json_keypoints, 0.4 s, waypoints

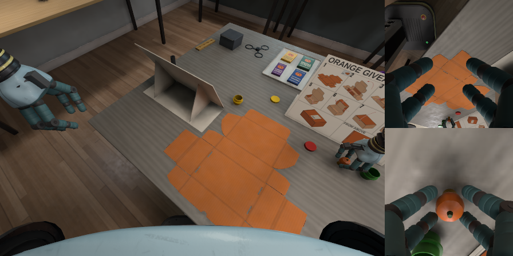R 367 -625 31, 0 0 -100, 99 -15 0, 26, tips 19 -20 131, 19 22 131, -19 21 131, -19 -22 131. L 363 299 339, -1 -26 -97, 100 0 -1, 37, tips 18 27 131, 19 -26 131, -19 -26 131, -19 26 131. Base. Head 0 57. Camera 123 -1 658, 54 0 -84, 0 -100 0
{"right": {"points": [366.6, -624.8, 150.5, 343.6, -621.2, 30.5, 389.5, -628.4, 30.5], "thumb": [18.5, -20.3, 131.4], "index": [18.6, 22.4, 131.0], "middle": [-18.6, 20.9, 131.3], "ring": [-18.6, -21.9, 131.2]}, "left": {"points": [364.0, 330.1, 454.5, 391.7, 299.1, 338.4, 334.8, 299.2, 338.8], "thumb": [18.4, 27.2, 131.0], "index": [18.6, -25.9, 130.9], "middle": [-18.6, -25.5, 130.9], "ring": [-18.6, 25.5, 130.9]}, "base": [0.0, 0.0, 0.000], "head": [-0.001, 0.994]}

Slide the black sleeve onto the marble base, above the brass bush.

{"right": {"points": [366.7, -624.9, 150.4, 351.3, -622.5, 30.4, 382.2, -627.3, 30.4], "thumb": [18.5, -10.8, 131.5], "index": [18.6, 14.9, 131.0], "middle": [-18.6, 12.0, 131.3], "ring": [-18.6, -14.4, 131.2]}, "left": {"points": [364.2, 330.1, 454.5, 395.4, 298.9, 338.4, 331.3, 299.0, 338.8], "thumb": [18.4, 30.5, 130.9], "index": [18.6, -30.3, 130.6], "middle": [-18.6, -29.7, 131.4], "ring": [-18.6, 30.4, 131.3]}, "base": [-0.1, -0.2, 0.000], "head": [-0.003, 0.994]}
